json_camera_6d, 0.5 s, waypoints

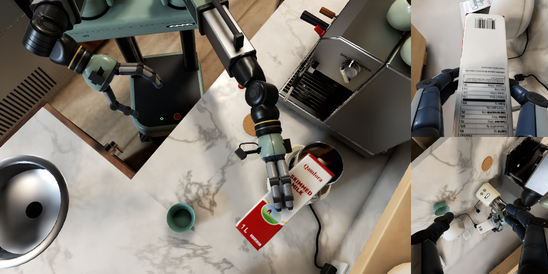R -154 -99 677, 77 45 45, 62 -66 -41, 93, tips 0 -56 146, 12 54 147, -12 54 147. L 166 140 587, 14 97 -18, 18 16 97, 62, tips 0 45 145, 12 -35 147, -12 -35 146. Camera 894, -1 -32 -95
{"right": {"position": [-0.154, -0.099, 0.677], "rotation": [-0.115, -0.599, 0.793, 0.624, -0.665, -0.412], "gripper": 0.093, "thumb": [0.000, -0.056, 0.146], "index": [0.012, 0.054, 0.147], "middle": [-0.012, 0.054, 0.147]}, "left": {"position": [0.166, 0.140, 0.587], "rotation": [-0.973, 0.169, 0.154, 0.181, 0.156, 0.971], "gripper": 0.062, "thumb": [0.000, 0.045, 0.145], "index": [0.012, -0.035, 0.147], "middle": [-0.012, -0.035, 0.146]}}

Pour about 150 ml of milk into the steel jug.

{"right": {"position": [-0.155, -0.100, 0.677], "rotation": [-0.115, -0.598, 0.793, 0.623, -0.665, -0.411], "gripper": 0.093, "thumb": [0.000, -0.056, 0.146], "index": [0.012, 0.054, 0.146], "middle": [-0.012, 0.054, 0.146]}, "left": {"position": [0.165, 0.135, 0.571], "rotation": [-0.991, 0.132, -0.003, 0.037, 0.295, 0.955], "gripper": 0.047, "thumb": [0.000, 0.013, 0.138], "index": [0.012, -0.013, 0.141], "middle": [-0.012, -0.014, 0.141]}}
